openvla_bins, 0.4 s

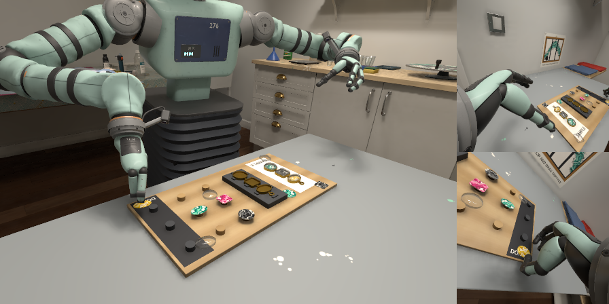R -166 84 511, -4 91 41, 31 40 -86, 15, tips 14 20 91, 14 59 91, 5 36 63. L 273 -174 694, -69 71 -16, -46 -26 85, 81, tips 13 10 103, 18 -89 104, 3 -89 105. Camera 316, 4 -91 -40

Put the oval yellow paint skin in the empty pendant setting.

128 141 135 128 131 130 29 129 132 128 129 124 128 128 128 128 128 128 128 128 128 128 255 128 128 128 128 128 128 128 128 128
